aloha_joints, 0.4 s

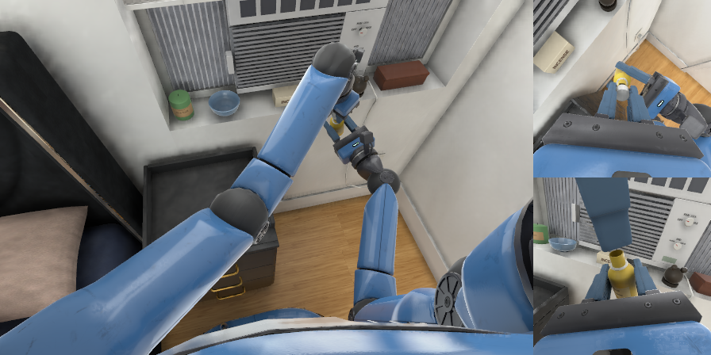R joints 27 -1 100 84 -40 78, 608 -321 817, 97 23 5, 19 -90 39, 40. L joints -46 54 61 1 -89 166, 576 -303 878, 30 -33 -90, -85 -52 -10, 23. Torso joints 491. Camera 98 -15 1403, 53 -12 -84, -22 -98 0
[-0.804, 0.950, 1.072, 0.010, -1.561, 2.900, 0.24, 0.466, -0.021, 1.754, 1.462, -0.703, 1.361, 0.43, 0.491]

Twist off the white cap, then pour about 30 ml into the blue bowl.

[-0.794, 0.908, 1.167, 0.014, -1.617, 2.889, 0.00, 0.465, -0.022, 1.756, 1.460, -0.702, 1.362, 0.33, 0.491]
